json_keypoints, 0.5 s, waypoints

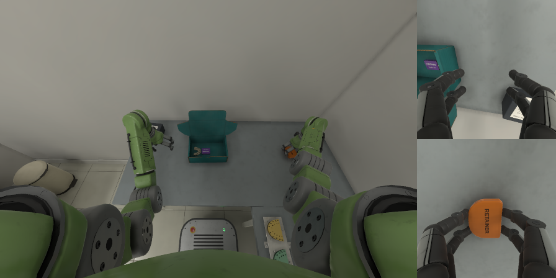R 546 -521 30, 0 0 -100, -17 99 0, 53, tips 19 -37 146, 18 32 146, -18 32 146, -18 -35 146. L 516 253 137, 14 -14 -98, 0 99 -14, 80, tips 19 48 147, 18 -48 147, -18 -48 147, -18 48 146. Base. Head 0 55. Camera 107 -2 798, 57 0 -82, 0 -100 0
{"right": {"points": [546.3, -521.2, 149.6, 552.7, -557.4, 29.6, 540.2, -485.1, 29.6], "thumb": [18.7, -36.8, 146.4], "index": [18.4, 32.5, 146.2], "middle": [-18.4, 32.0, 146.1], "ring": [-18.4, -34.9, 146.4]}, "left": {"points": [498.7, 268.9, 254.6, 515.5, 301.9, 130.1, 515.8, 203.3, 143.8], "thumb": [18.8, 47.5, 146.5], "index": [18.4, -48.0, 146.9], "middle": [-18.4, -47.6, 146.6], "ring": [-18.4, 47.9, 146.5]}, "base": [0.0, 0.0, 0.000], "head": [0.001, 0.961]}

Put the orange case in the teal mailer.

{"right": {"points": [545.3, -520.8, 235.9, 550.3, -549.6, 115.9, 540.3, -491.9, 115.9], "thumb": [18.5, -20.7, 142.6], "index": [18.4, 7.5, 139.2], "middle": [-18.4, 6.9, 138.7], "ring": [-18.4, -7.9, 139.4]}, "left": {"points": [498.4, 269.1, 254.7, 515.3, 302.3, 130.1, 515.6, 203.3, 144.0], "thumb": [18.8, 47.7, 146.5], "index": [18.4, -47.5, 146.8], "middle": [-18.4, -47.4, 146.4], "ring": [-18.4, 47.4, 146.4]}}
